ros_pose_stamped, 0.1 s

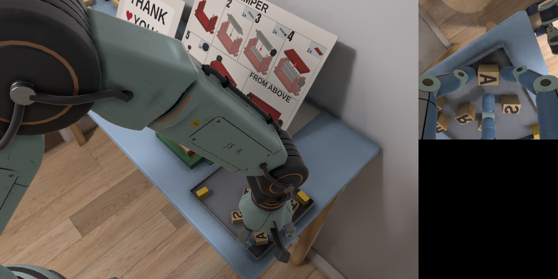R 406 -185 30, 0 0 -100, -48 88 0, 38, tips 0 -27 147, 23 13 147, -23 14 146. Base. Camera 158 -330 687, 40 47 -79, 74 -67 -3
pose: {position: {x: 0.4065, y: -0.1852, z: 0.0302}, orientation: {x: 0.246, y: -0.969, z: 0.000, w: 0.001}}
gripper: {position: 0.0376}
thumb: {thumb_x: 0.0000, thumb_y: -0.0268, thumb_z: 0.1467}
index: {index_x: 0.0234, index_y: 0.0133, index_z: 0.1469}
middle: {middle_x: -0.0230, middle_y: 0.0136, middle_z: 0.1465}
base: {forward: 0.0000, left: 0.0000, turn_left: 0.000}

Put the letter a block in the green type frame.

pose: {position: {x: 0.4065, y: -0.1853, z: 0.0303}, orientation: {x: 0.246, y: -0.969, z: 0.000, w: 0.001}}
gripper: {position: 0.0273}
thumb: {thumb_x: 0.0000, thumb_y: -0.0218, thumb_z: 0.1467}
index: {index_x: 0.0184, index_y: 0.0103, index_z: 0.1469}
middle: {middle_x: -0.0190, middle_y: 0.0105, middle_z: 0.1465}
base: {forward: -0.0001, left: 0.0001, turn_left: 0.000}
